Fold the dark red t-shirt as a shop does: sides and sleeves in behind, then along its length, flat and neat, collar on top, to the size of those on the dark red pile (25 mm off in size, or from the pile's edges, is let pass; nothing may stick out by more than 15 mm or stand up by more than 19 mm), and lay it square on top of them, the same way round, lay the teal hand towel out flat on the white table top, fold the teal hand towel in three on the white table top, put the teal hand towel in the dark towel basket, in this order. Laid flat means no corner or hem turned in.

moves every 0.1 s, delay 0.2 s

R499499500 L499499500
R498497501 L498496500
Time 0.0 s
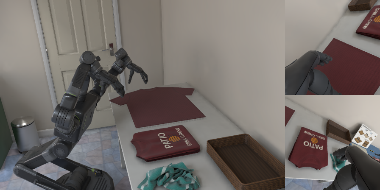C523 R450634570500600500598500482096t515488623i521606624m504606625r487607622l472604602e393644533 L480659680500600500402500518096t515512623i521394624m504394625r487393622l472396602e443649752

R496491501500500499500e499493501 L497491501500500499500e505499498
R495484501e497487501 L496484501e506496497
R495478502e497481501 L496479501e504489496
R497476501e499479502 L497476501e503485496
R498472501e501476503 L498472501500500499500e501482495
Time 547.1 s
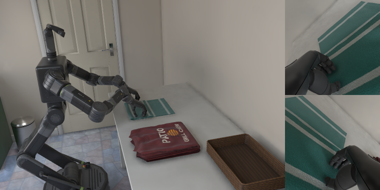C523 R479718671503600500598497519030t515524624i521569625m505570625r488570621l472572609e422670592 L467718728503600501402503481029t516474624i521430625m504430625r488430621l472428609e382680775

R483501497 L482502498
R483501497500499500500 L482501498t499503500
R483500498m500499501 L482501498
R483500497i501500500 L482502497i499500500
R483501497 L482502497
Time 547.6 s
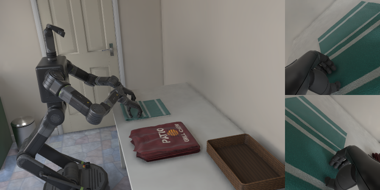C523 R470718669503600500598497520030t515524624i521569625m504570625r488570621l472572609e419672589 L459718726503600500402503481030t515475625i521431625m504431625r488430621l472428609e378682777

R483501497 L482501498
R483501497 L482501498
R483501497 L482502498
R482501497 L482502497
R482501497 L482501497500499501500
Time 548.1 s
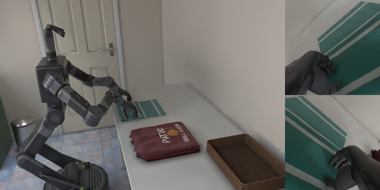C523 R462718668503600500598497520030t515524624i522569625m504569626r488570621l472572609e416673585 L451718725503600500402503481030t515476624i521431625m504431625r488430621l472428609e373683779

R483501497i499499500m500500499 L482501498i501501501m501500500
R483501497 L482502498t501502501
R483501497500500501500 L483502498
R483501497 L482501498
R483501498t501497500 L483502498i500501499
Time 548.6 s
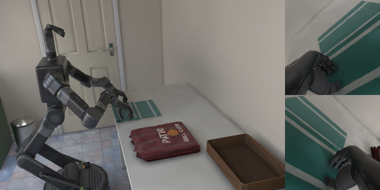C523 R454718666503600501598497520030t515524624i521569625m504569625r488570621l472572609e414675583 L442718723503600500402503480031t515476624i521431626m505431625r488430621l472428609e369685780

R484501498 L484502498t500502500m499500500
R487501498 L486501498
R490501498t500498501m500501501 L489501499
R493501498t500502500i500499500r500495500l500496500 L492502499i499501500
R495501499t500507499i500496499m500499500r500494500l500495500 L495502499t500502500
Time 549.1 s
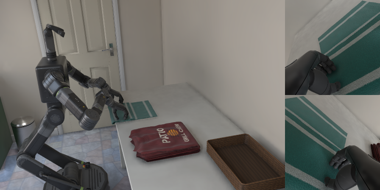C523 R446718665503600501598497520030t516524624i521569625m504569625r488570621l472572609e411676581 L435718722503600500402503480030t515476625i522431625m504430625r488430621l472428609e366686781

Rt500507498i500495499m500497499l500495500
Rt500504499i500497499m500498499r500497500
Rt499500500i500499500m500499500l500498500
Rt500498501i500501501 Li500501499
Rt500497501
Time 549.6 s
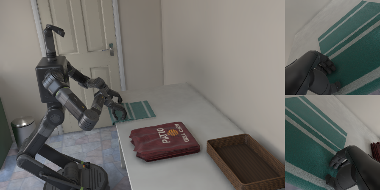C523 R444718664503600501598497520022t516530623i521565624m504568625r488564621l472566609e410676580 L433718721503600500402503480030t515476624i521431626m504430625r488430621l472428609e365687781

R500499500r500499500l501499500 L498500500m500501500
R500490499501500498500r500498500 L498491501500500499500
R500480498501500496500l500499500 L498481502501500496500
R500474497501500494500m500499500l500499500 L499474503501501495500t500501500i500499501
R499474498501501495500t499497501i500503500m500501501r500508500l500507500 L499474502501501495500t500499500
R499482499501501497500 L499482502m500499500
Rm500502500
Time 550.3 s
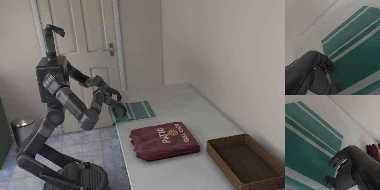C523 R445711664507600502598492520025t516527624i521566625m504568625r488562621l472564609e411675579 L433712722507600501402507481031t515477625i521431625m504431625r488430621l472428609e365685782

Rt500499500 Lt500499500
Rl500501500
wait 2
R500499500
L501499499
hold
R500500500 L500500500
